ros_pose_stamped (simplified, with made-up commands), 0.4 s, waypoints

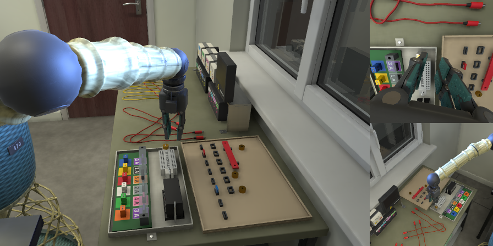R 624 193 98, -1 0 -100, 100 3 -1, 27. Base. Camera 804 -604 620, -15 84 -51, 98 18 0
pose: {position: {x: 0.6240, y: 0.1933, z: 0.0976}, orientation: {x: -0.696, y: -0.718, z: 0.001, w: 0.003}}
gripper: {position: 0.0268}
base: {forward: 0.0000, left: 0.0000, turn_left: 0.000}

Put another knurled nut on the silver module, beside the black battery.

pose: {position: {x: 0.7630, y: 0.2356, z: 0.1043}, orientation: {x: -0.631, y: -0.775, z: 0.001, w: 0.003}}
gripper: {position: 0.0388}
base: {forward: 0.0001, left: 0.0000, turn_left: 0.000}
